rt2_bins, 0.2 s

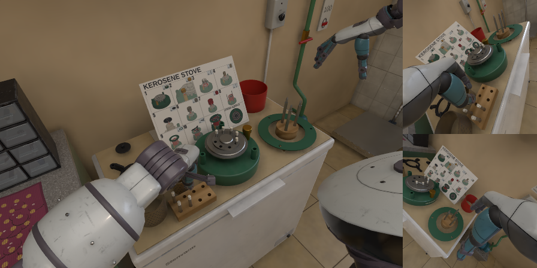R 595 -438 323, -1 0 -100, 94 34 -1, 119, tips 21 -14 152, 30 130 154, 6 130 155. L 572 145 142, 8 -5 -100, -80 59 -9, 8, tips 21 -38 154, 23 -78 154, 9 -54 93. Camera 143 308 720, 68 -33 -66, -48 -88 -5

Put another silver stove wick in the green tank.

0 128 128 128 128 128 128 0 128 128 128 128 128 128 128 128 128 117 140 113 128 129 126 239 128 128 128 128 128 128 128 128 128
